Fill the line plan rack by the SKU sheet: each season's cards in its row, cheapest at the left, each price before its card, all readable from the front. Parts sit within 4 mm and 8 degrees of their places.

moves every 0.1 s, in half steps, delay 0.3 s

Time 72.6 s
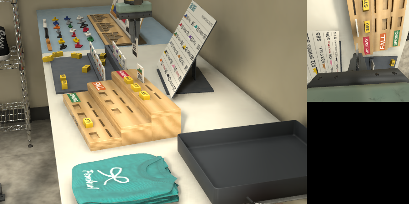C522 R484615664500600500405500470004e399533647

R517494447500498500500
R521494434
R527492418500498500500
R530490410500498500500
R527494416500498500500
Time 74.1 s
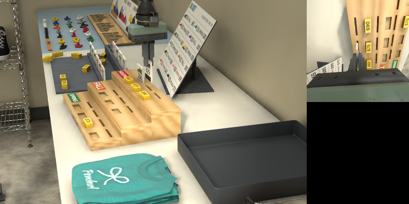C522 R496626627500600501406500466004e409543628

R500500500
hold
hold
R499510501
R499518501500500503500
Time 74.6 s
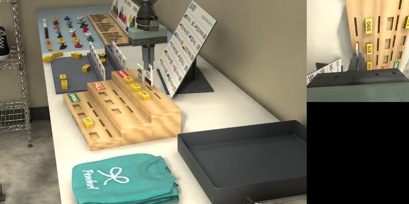C522 R496628627500600500406500465004e409543628

R499522501
R500520500
R500518500
R500518500
R500514500
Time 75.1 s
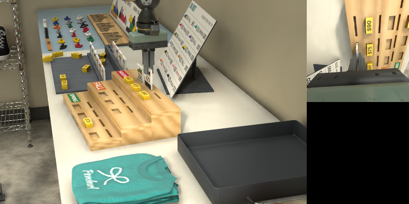C522 R496632627499600500406499465004e410545628

R500508500
R500504500
hold
hold
R500502500500500500510
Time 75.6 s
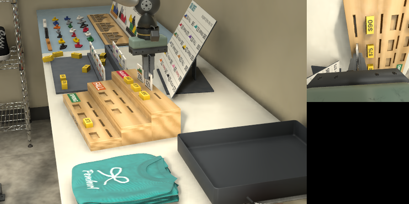C522 R496635627499600500406499465004e411547628

R500502500500500500506
hold
hold
R499494504500500500517
R493482513
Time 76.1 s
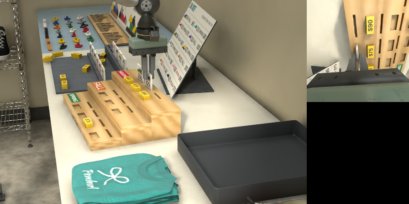C522 R496635627499600500406499465009e411547629

R487470529
R477464547500502500500
R470468567
R462482582500502500500
R458494592
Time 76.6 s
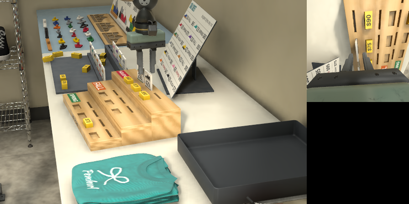C522 R494631632499600500406499465027e409544630

R456502596500502500500
R458506595
R455510595500502500500
R456512596500502500500
R458512595500502500500
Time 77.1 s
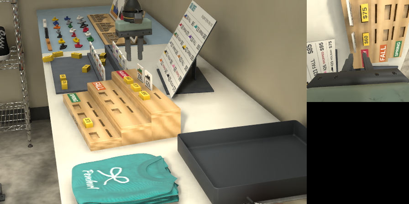C522 R483628656500600500406500467027e401535643

R456514593500502500500
R456514593500502500500
R456514596500502500500
R458514595500502500500
R456512593500502500500
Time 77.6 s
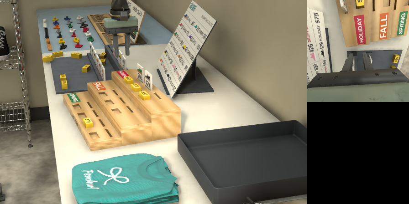C522 R470631682500600500405500469027e393533656

R456512593500502500500
R455514595501502501500
R456512596501502501500
R458514595500502500500
R458514595
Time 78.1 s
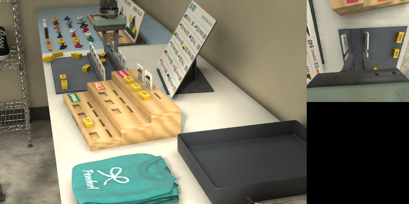C522 R459634706500600499404500471027e387537669

R456514593500502500500
R459512590
R462510582501502499500
R468510569501502499500
R476508555500502500500
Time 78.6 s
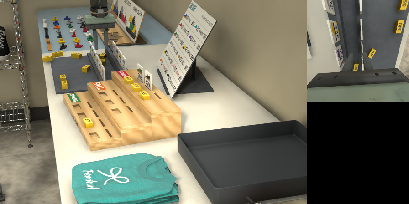C522 R447638733500600500404499473027e381546681

R483506539500502500500
R488502524
R495500511
hold
hold
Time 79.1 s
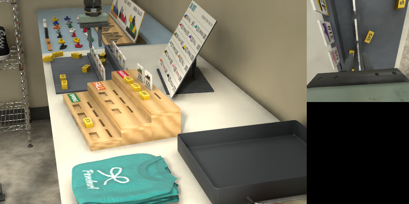C522 R438641751500600500403500475027e377557689

hold
R500520497501502501500
R500538497
R500542497
R500534500
R500524500
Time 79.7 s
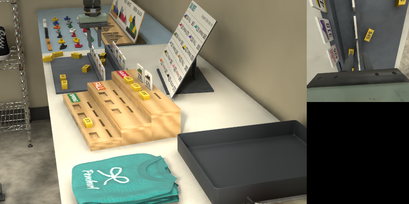C522 R438641752500600500403500475027e377559689

R500514500
R500506500
hold
hold
R500500500500500500473
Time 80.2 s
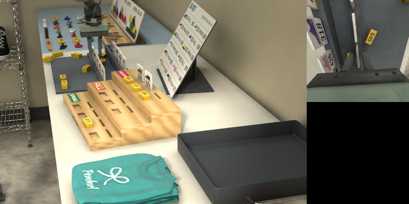C522 R438650751500600500403500476027e378563690

hold
hold
hold
R500496500
R500480500
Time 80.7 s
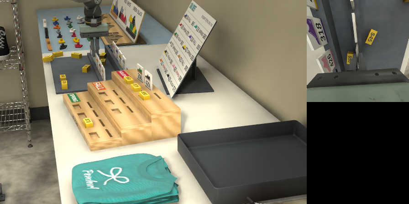C522 R438651751500600500403500475004e378563690

R501460499
R501436496
R503418491
R508410480500498500500
R515416467
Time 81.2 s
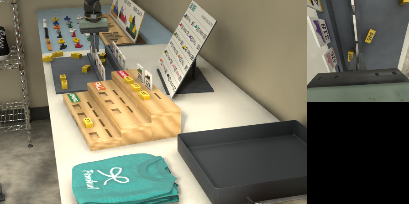C522 R438646751500600500403500475004e378561689

R522440450
R530466435500498500500
R540480417
R544484404499498501500
R545486400
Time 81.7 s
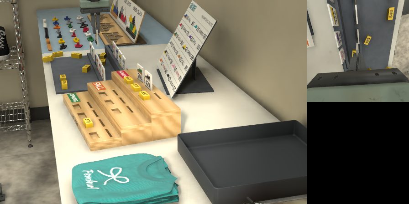C522 R441625744500600501403500475004e377545684

R545488400499498499500
R545486400
R545484400500498500500
R546486401
R545486400
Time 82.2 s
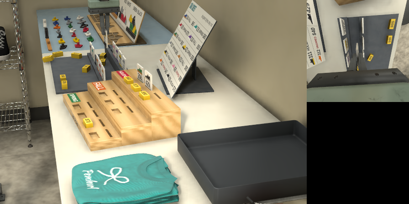C522 R454620715500600500404500472004e381533672

R545486400500498500500
R545486400
R545488400497498500500
R544486401
R545486402500498500500
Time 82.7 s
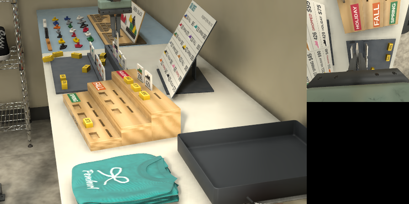C522 R466616690500600501404500471004e387527659

R546486401
R545486400500498500500
R545488400
R546492398
R548498399500498500500
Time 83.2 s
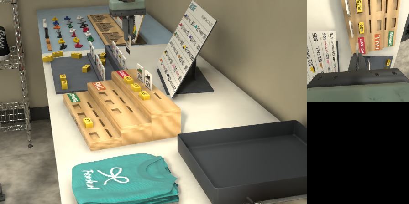C522 R480612659500600500405500469004e394527646

R545500400
R545502400
R544504404499498499500
R541508410
R533524427500498500500
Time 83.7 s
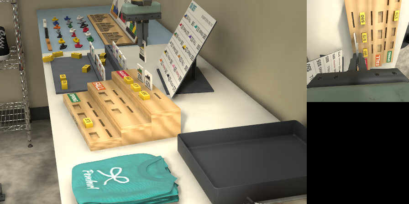C522 R492611634499600500405499468004e404534632

R525542447
R516556466
R509560478499498499500
R505550489
R501536496
